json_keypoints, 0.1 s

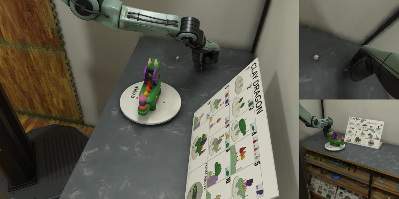R 764 -196 21, 2 1 -100, 94 35 2, 1, tips 19 41 149, 21 70 151, 7 52 90, -13 48 79. Base. Camera 251 -992 715, 24 68 -69, 94 -34 -1
{"arm": {"points": [762.0, -197.0, 141.2, 753.9, -199.7, 21.0, 773.8, -192.3, 21.4], "thumb": [19.4, 40.9, 149.3], "index": [21.2, 70.0, 151.2], "middle": [7.5, 52.3, 89.9], "ring": [-13.2, 48.3, 79.4]}, "base": [0.0, 0.0, 0.000]}

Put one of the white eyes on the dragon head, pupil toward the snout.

{"arm": {"points": [762.1, -197.1, 143.0, 754.5, -199.6, 22.8, 773.2, -192.6, 23.2], "thumb": [20.5, 45.7, 147.2], "index": [22.4, 65.2, 149.0], "middle": [7.5, 52.3, 85.9], "ring": [-13.2, 48.3, 75.9]}}
